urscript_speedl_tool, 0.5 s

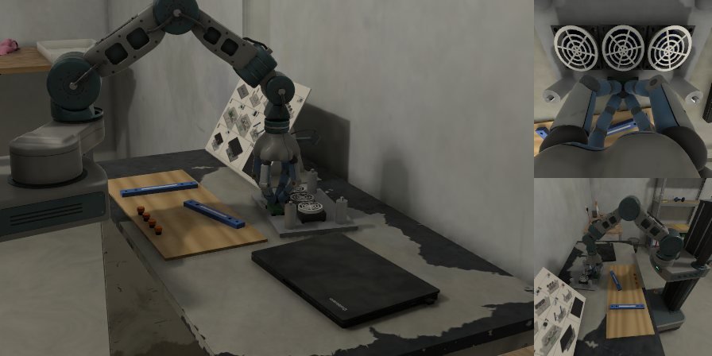R 25 584 1620, -1 100 0, -50 0 -87, 15, tips 0 -17 156, 17 0 156, 0 17 157, -17 0 156. Base. Camera 641, 0 32 95, 100 -1 0

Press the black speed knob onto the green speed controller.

speedl(in_tool([0.000, 0.000, 0.026, 0.00, 0.00, 0.00]), a=5)
rq_move(255)
set_thumb([0.000, 0.000, 0.000])
set_index([0.000, 0.000, 0.000])
set_middle([0.000, 0.000, 0.000])
set_ring([0.000, 0.000, 0.000])
set_base([0.000, 0.000, 0.000])
